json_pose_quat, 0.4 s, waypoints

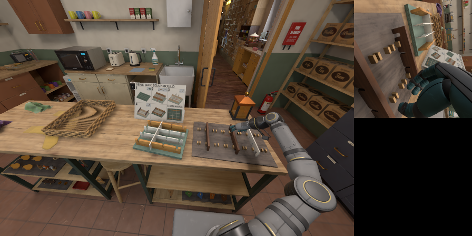R 587 -166 112, 50 -3 -87, 7 100 0, 26, tips 13 20 104, 18 59 105, 4 58 105. Base. Head 5 39. Camera 25 165 646, 78 6 -63, 8 -100 0
{"arm": {"position": [0.587, -0.166, 0.112], "rotation": [0.260, 0.034, 0.965, -0.007], "gripper": 0.026, "thumb": [0.013, 0.020, 0.104], "index": [0.018, 0.059, 0.105], "middle": [0.004, 0.058, 0.105]}, "base": [0.000, 0.000, 0.000], "head": [0.080, 0.680]}

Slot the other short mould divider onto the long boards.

{"arm": {"position": [0.586, -0.165, 0.113], "rotation": [0.260, 0.033, 0.965, -0.008], "thumb": [0.013, 0.021, 0.104]}, "base": [0.000, -0.047, -0.004], "head": [0.077, 0.680]}
